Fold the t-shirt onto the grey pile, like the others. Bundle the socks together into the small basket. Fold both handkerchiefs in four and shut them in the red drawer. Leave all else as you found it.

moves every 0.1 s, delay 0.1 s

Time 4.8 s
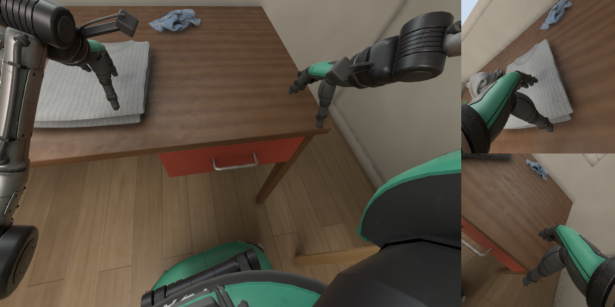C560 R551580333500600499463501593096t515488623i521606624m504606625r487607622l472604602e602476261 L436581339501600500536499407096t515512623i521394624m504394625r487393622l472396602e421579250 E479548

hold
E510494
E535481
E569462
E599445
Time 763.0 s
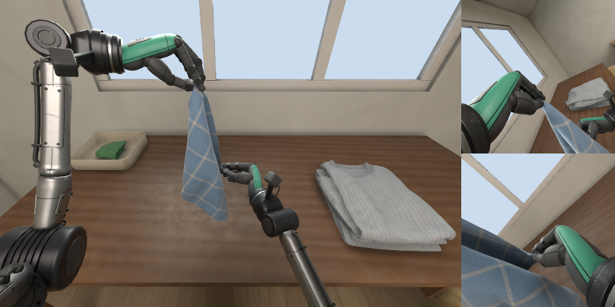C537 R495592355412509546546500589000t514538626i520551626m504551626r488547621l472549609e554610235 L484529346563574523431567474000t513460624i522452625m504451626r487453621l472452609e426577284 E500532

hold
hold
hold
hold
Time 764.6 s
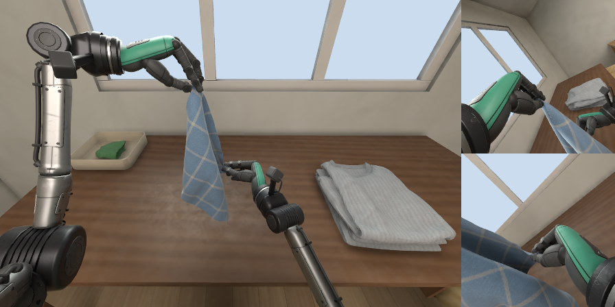C537 R498591356412517544545497589000t514538626i520551626m504551626r488547621l472549609e560610238 L482530347564574522430568476000t513460624i522452625m504451626r487453621l472452609e426577285 E500532

R516491506498496488500 L490507508501504499500
R515491506498496487500 L490507507500504499500
R514490505499496487500 L490508507500503499500
R515489505499496487500 L490508508500503499500
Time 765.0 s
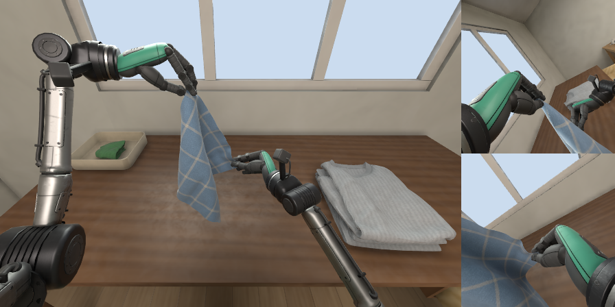C537 R505588359414534539539492592000t514538626i520551626m504551626r488547621l472549609e573606247 L478533350566572519430569481000t513460624i522452625m504451626r487453621l472452609e425577285 E500532

R515489505499496487500 L490509508500503499500
R516489505499496488500 L489509507500503499500
R515488504500496488500 L489510507500504500500
R515487504500496487500 L490510507501504500500
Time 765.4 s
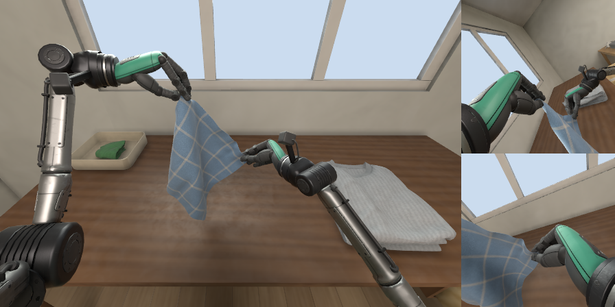C537 R511585361420550533531487594000t514538626i520551626m504551626r488547621l472549609e583599255 L474537354568571516431570484000t513460624i522452625m504451626r487453621l472452609e425576285 E500532

R514487505499496487500 L491511508501503500500
R514486505499496488500 L491513509500503499500
R514484504500496488500 L491515509500504500500
R513482504501496487500 L492517510500504500500
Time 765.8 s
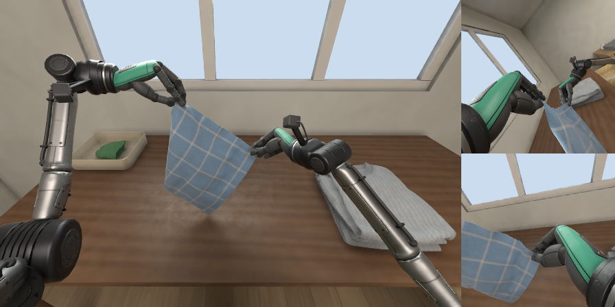C537 R518580363429564529522482596000t514538626i520551626m504551626r488547621l472549609e589592262 L470542357570571512430571488000t513460624i522452625m504451626r487453621l472452609e424574286 E500532

R512480505501496487500 L493517510500504500500
R511480505500496488500 L495518510500504500500
R510481505500496488500 L497518511500504501500
R508482505501497487500 L499517511500505501500
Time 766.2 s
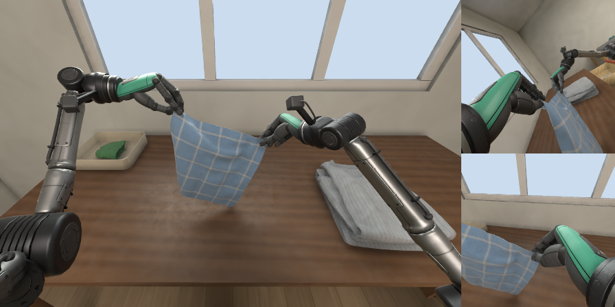C537 R524572365441577525513478597000t514538626i520551626m504551626r488547621l472549609e593584269 L467550361571570508430571492000t513460624i522452625m504451626r487453621l472452609e424572287 E500532

R507482505501498487500 L500516511500506500500
R505483505501498487500 L500516511500506500500
R504484504501498487500 L500515510500506501500
R503487504501499490500 L501511508500505501500
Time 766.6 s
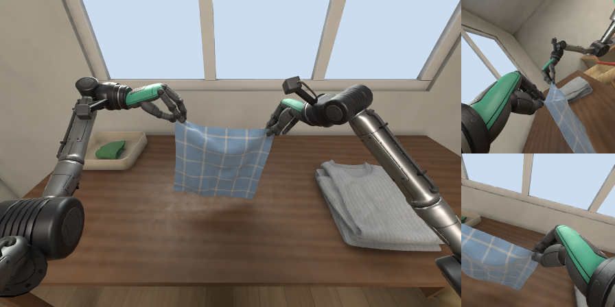C537 R527565367456586524504475597000t515538626i520551626m504551626r488547621l472549609e594576276 L467558366571571502430571498000t513460624i522452625m504451626r487453621l472452609e426566291 E500532

R501490503501499493500 L502508505500503500500
R500495501500499496500
L500501501
R500499499
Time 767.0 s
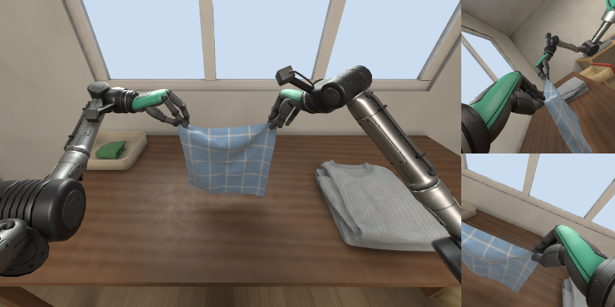C537 R529562368466591524500474597000t515538626i520551626m504551626r488547621l472549609e593571280 L467562368571571498429571502000t513460624i522453625m504451626r487453621l472452609e428559293 E500532

hold
hold
hold
hold
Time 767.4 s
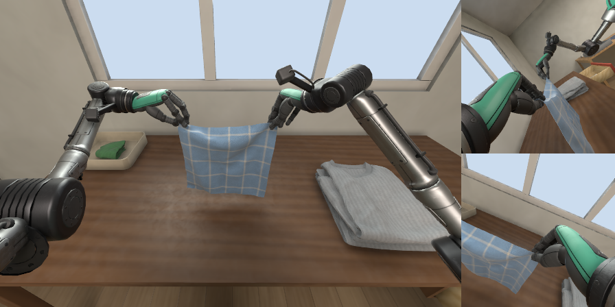C537 R529561368466591524499474597000t515538626i520551626m504551626r488547621l472549609e593571280 L467562368571571498429571502000t513460624i522453625m504451626r487453621l472452609e428559294 E500532

hold
hold
hold
hold
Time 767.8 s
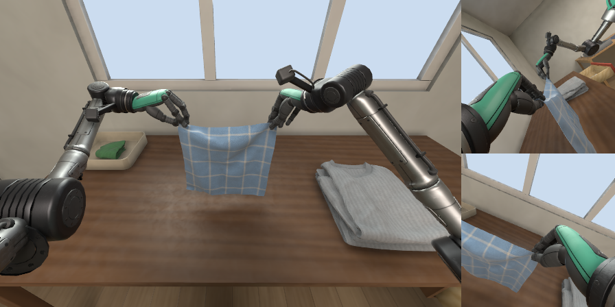C537 R529561368466591524499474597000t515538626i520551626m504551626r488547621l472549609e593571280 L467562368571571498429571502000t513460624i522453625m504451626r487453621l472452609e428559294 E500532

hold
hold
hold
hold
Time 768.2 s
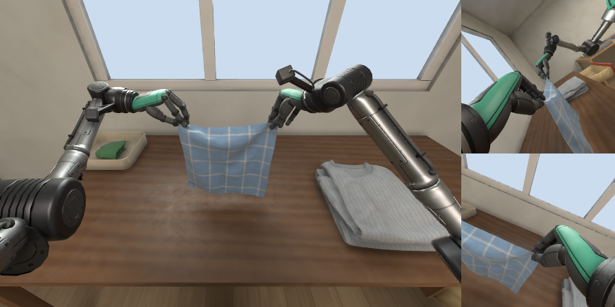C537 R529561368466591524499474597000t515538626i520551626m504551626r488547621l472549609e593571280 L467562368571571498429571502000t513460624i522453625m504451626r487453621l472452609e428559294 E500532

hold
hold
hold
hold
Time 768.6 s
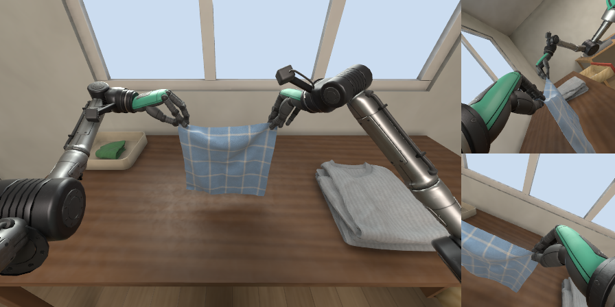C537 R529561368466591524499474597000t515538626i520551626m504551626r488547621l472549609e593571280 L467562368571571498429571502000t513460624i522453625m504451626r487453621l472452609e428559294 E500532

hold
hold
hold
hold
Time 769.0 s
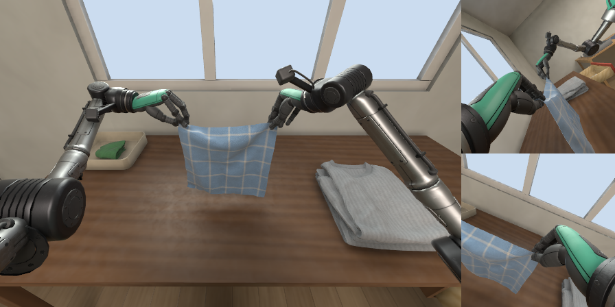C537 R529561368466591524499474597000t515538626i520551626m504551626r488547621l472549609e593571280 L467562368571571498429571502000t513460624i522453625m504451626r487453621l472452609e428559294 E500532

hold
hold
hold
hold
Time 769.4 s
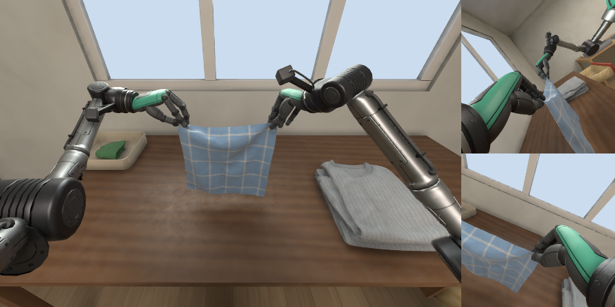C537 R529561368466591524499474597000t515538626i520551626m504551626r488547621l472549609e593571280 L467562368571571498429571502000t513460624i522453625m504451626r487453621l472452609e428559294 E500532

hold
R500503500 L500502500
R500511501e494516501 L500510500e505512503
R500519501e489530503 L500519500e508525504
R500524501e489536504 L501525501e507532504
R500519501e490532505 L500519501500501500500e506529504
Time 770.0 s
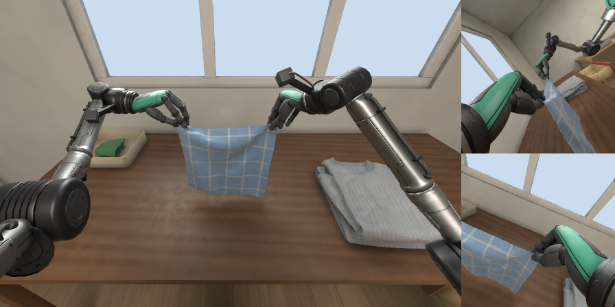C538 R528563368466591524499474597000t515538626i520551626m504551626r488547621l472549609e591574279 L467563367571571498429571502000t513460624i522453625m504451626r487453621l472452609e429561293 E500532

R499511499e490526506 L500511499e505524504
R500502498e491515504 L500501498e504512502
R500496498 L500496498
hold
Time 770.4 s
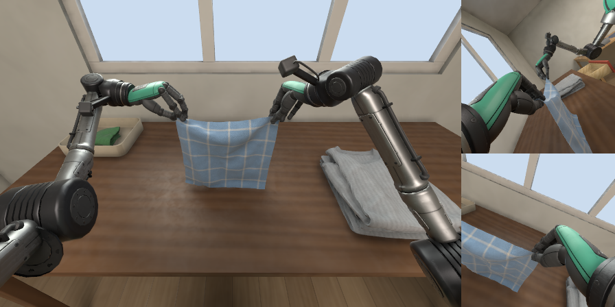C539 R528560364465591524499474597000t515538626i520551626m504551626r488547621l472549609e586577277 L467560364571571497429571502000t513460624i522453625m504451626r487453621l472452609e432563291 E500532

hold
hold
hold
hold
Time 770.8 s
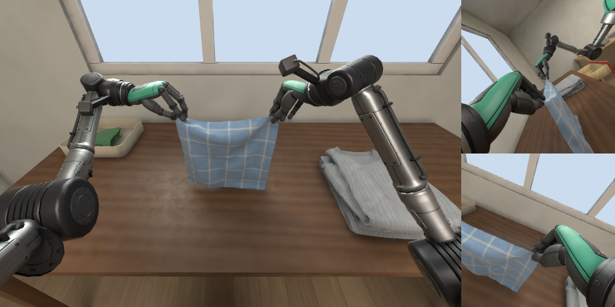C539 R528560364466591525499474596000t515538626i520551626m504551626r488547621l472549609e586577278 L467560364571571498429571502000t513460624i522453625m504451626r487453621l472452609e432563292 E500532

hold
hold
hold
R500500503 L500499503500498501500
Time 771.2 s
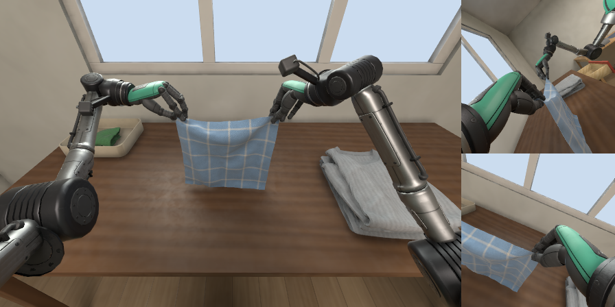C539 R528560364466591524499474596000t515538626i520551626m504551626r488547621l472549609e586577278 L467560364571571497429571502000t513460624i522453625m504451626r487453621l472452609e432563292 E500532

R500500506 L500499506500497502500
R500499510499500500500 L500499509500496503500e494495501
R500499512498500500500 L500499511500495503500e493493501
R501499513498500500500 L499499513500494503500e495492501
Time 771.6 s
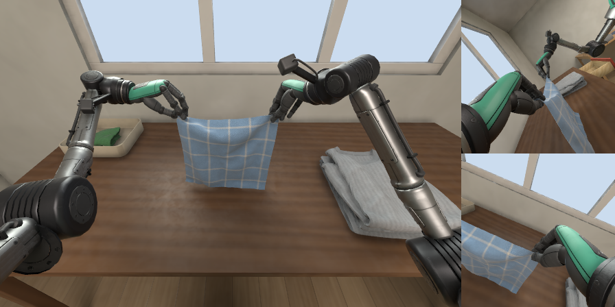C539 R528560367466591524499474597000t515538626i520551626m504551626r488547621l472549609e585576279 L467560367569573500427569500000t513460624i522452625m504451626r487453621l472452609e431561292 E500532

R501499513498500500500 L499499513500494504500e496492502
R501500511 L500499510500495503500e496494501
R500500508 L500499507501497502500e497496501
R500499504 L500499504501498501500
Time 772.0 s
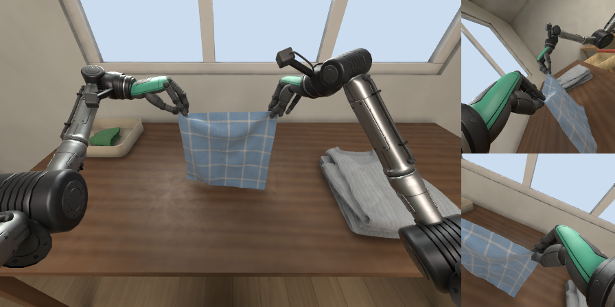C539 R529560372466592521499477597000t515538626i520551626m504551626r488547621l472549609e583573282 L467560372565576505424565493000t513460624i522452625m504451626r487453621l472452609e429558292 E500532

hold
hold
hold
hold
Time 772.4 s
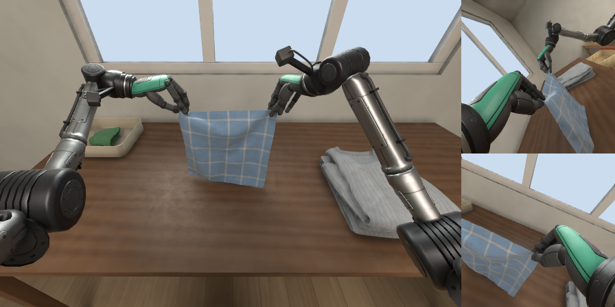C539 R529560373466592521499477597000t515538626i520551626m504551626r488547621l472549609e582573283 L467560373564576507424564493000t513460624i522452625m504451626r487453621l472452609e428557293 E500532

hold
hold
hold
R501504499 L500504498500501501500
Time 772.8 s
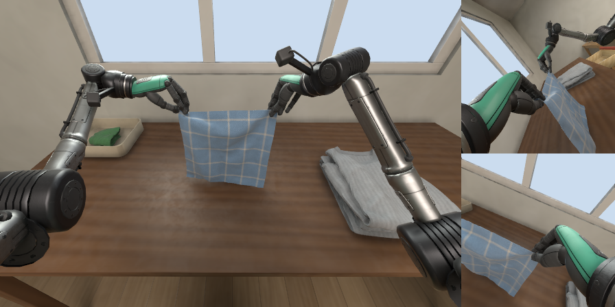C539 R529560373466591521499477597000t515538626i520551626m504551626r488547621l472549609e582573283 L467560373564576507424564493000t513460624i522452625m504451626r487453621l472452609e428557293 E500532

R501509497 L500508497
R500514495499500500500 L500513496499501501500
R500516494 L500517494499502501500
R500518493500500500500 L500518492500503502500
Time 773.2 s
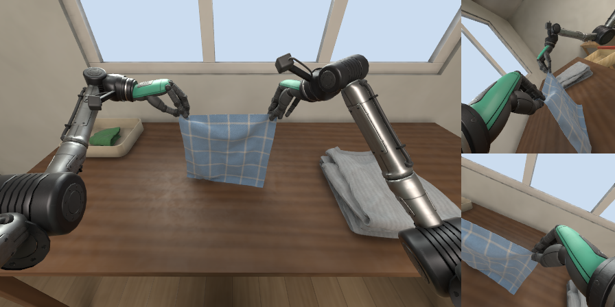C539 R529563372466592521499478597000t515538626i520551626m504551626r488547621l472549609e583575281 L467563372563577506423564493000t513460624i522452625m504451626r487453621l472452609e428559292 E500532

R500517491 L500517491500503502500
R500516489501500500500 L501517489500502502500
R500516488 L501516488500502502500
R500516487501500500500 L500515487500503502500
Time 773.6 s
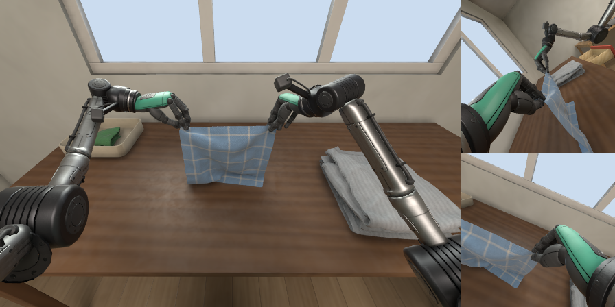C539 R529571369466591521500477597000t515538626i520551626m504551626r488547621l472549609e585580276 L467571368561579503421561496000t513460624i522452625m504451627r487453621l472452609e428565290 E500532

R500516487 L500515487499503501500
R501516486 L500515486499503501500
R500515485501500500500 L500515486500503502500
R500514484 L500515485500503502500
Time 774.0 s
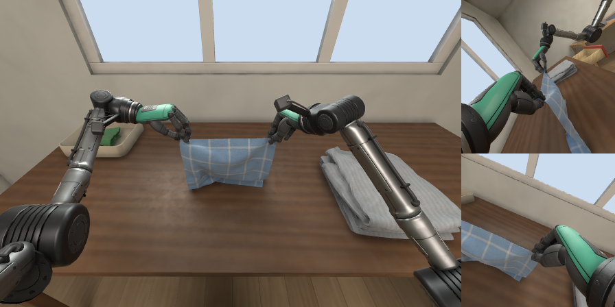C539 R529578363466591522500476597000t515538626i520551626m504551626r488547621l472549609e588585269 L467578362560580500420560499000t513460624i522452625m504450627r487453621l472452609e427572286 E500532

R500514484 L500514485
R500514485 L501513485500502501500
R499514485501500500500 L501514485500503502500
R500514485 L500514485500504502500
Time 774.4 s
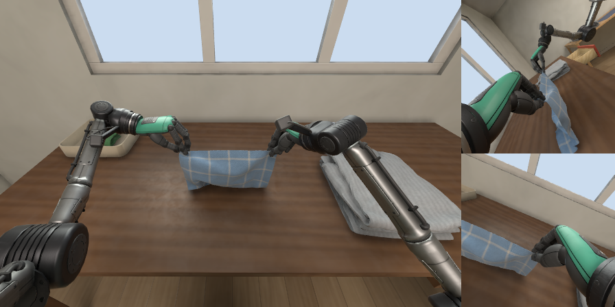C539 R529584356466591524500475597000t515538626i520552626m504551626r488547621l472549609e591589262 L467584356558582499418558502000t513460624i522452625m504450627r487453621l472452609e426579281 E500532

R500514485501499500500 L500513485500503501500
R500513485 L500512485500503501500
R500512484501500500500 L500512485499503501500
R500512483 L500512484499503501500e492509488
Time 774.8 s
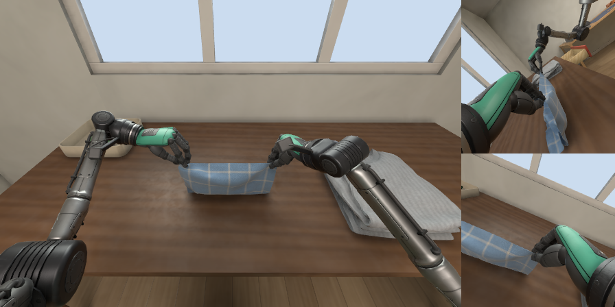C539 R529590350466590525499473596000t515538626i520552626m504551626r488547621l472549609e594592255 L467590349556583497417556506000t513460624i522452625m504450627r487453621l472452609e426584277 E500532

R500513483501500499500 L500512483500503501500e487508487
R500512483 L500512483500503501500e490508487
R500512483501500500500 L500512483500503501500
R500512483 L501511483500504501500
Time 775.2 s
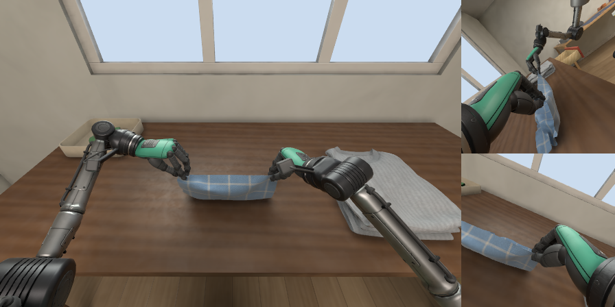C539 R529595343466590527499471596000t515538626i520552626m504551626r488547621l472549609e596594247 L467595342554584494417554509000t513460624i522452625m504450627r487453621l472452609e422588272 E500532

R500511483501500500500 L501511484500503501500e492506488
R500511483 L500511484500503501500e487504487
R500511482501500500500 L500511483500503501500e489505487
R500511482502500500500 L500510483500504501500
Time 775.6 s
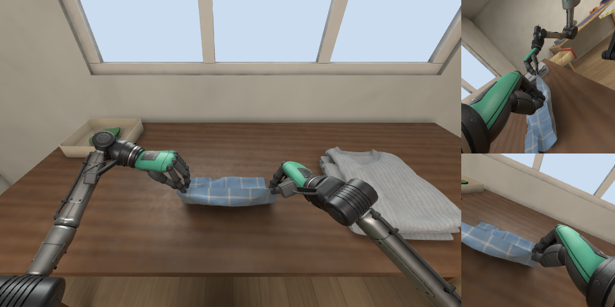C539 R529600335466590528499470595000t515538626i520552626m504551626r488547621l472549609e598595238 L467600335552585492416553513000t512460624i522453625m504450627r487453621l472452609e418591266 E500532

R500511482 L500510483500505501500
R500511482501500500500 L501510482500505502500e492503489
R500510483502500500500 L501510483500504502500e487500489
R500507486 L500507486500503501500e490500491
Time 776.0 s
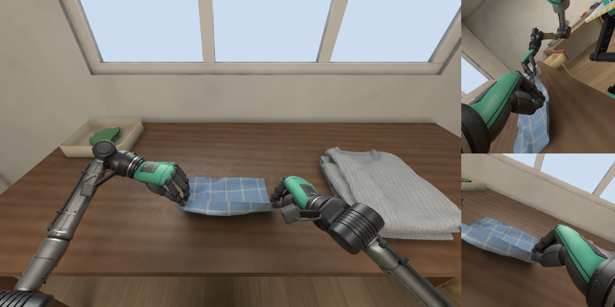C539 R529605328466589530500468595000t515538626i520552626m504551626r488547621l472549609e600595228 L467605327550586489416551519000t512460624i522453625m504450627r487453621l472452609e416593261 E500532

R500505490 L499505490500503501500
R500503495 L500502495
hold
hold
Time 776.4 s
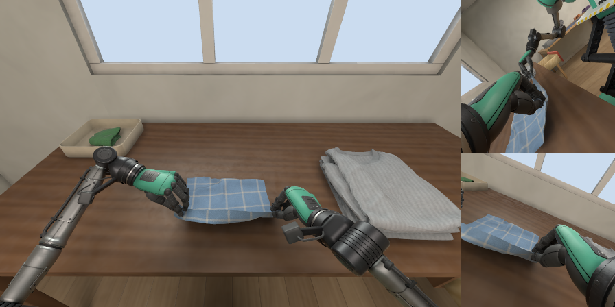C539 R529607323466588532500466594000t515538626i520552626m504551626r488547621l472549609e601594223 L467607323548587487416550522000t512460624i522453625m504450627r487453621l472452609e413593259 E500532

L500500500
hold
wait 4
B493500500
B480500500
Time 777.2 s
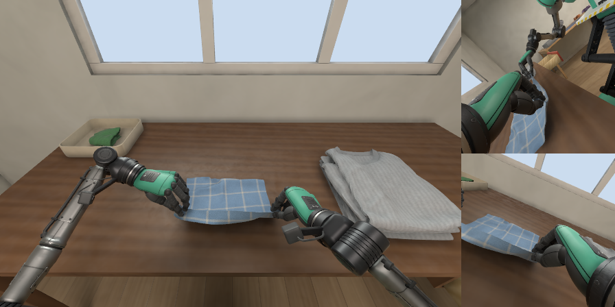C539 R529608323466589531500467594000t515538626i520552626m504551626r488547621l472549609e601594223 L467608323548587487416550522000t512460624i522453625m504450627r487453621l472452609e413593259 E500532

R500498496501500500500 B466500500
B461500500
B465500500
B479500500
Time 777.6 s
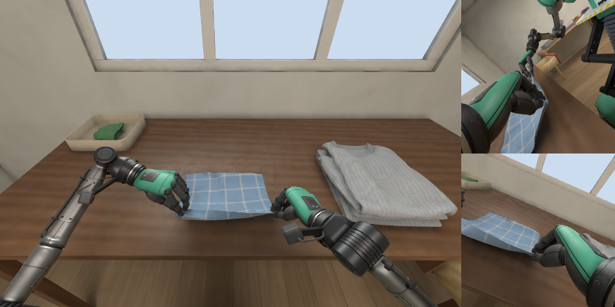C539 R529607323466588532499466594000t515538626i520552626m504551626r488547621l472549609e601594223 L467607323548587487416550522000t512460624i522453625m504450627r487453621l472452609e413593259 E500532

hold
hold
hold
hold
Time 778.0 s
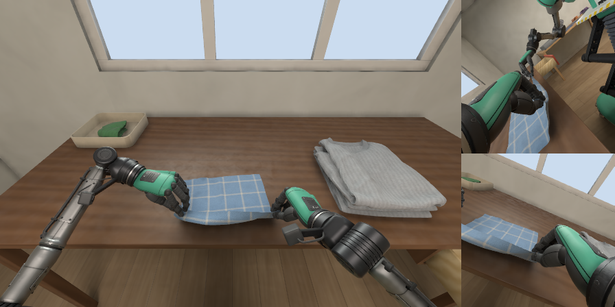C539 R529608323466588532500466594000t515538626i520552626m504551626r488547621l472549609e601594221 L467608323548587487416550522000t512460624i522453625m504450627r487453621l472452609e413593258 E500532

hold
hold
hold
hold
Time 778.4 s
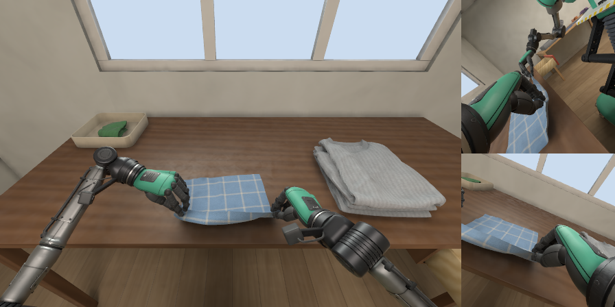C539 R529607323466588532500466594000t515538626i520552626m504551626r488547621l472549609e601594223 L467607323548587487416550522000t512460624i522453625m504450627r487453621l472452609e413593259 E500532

hold
hold
hold
hold
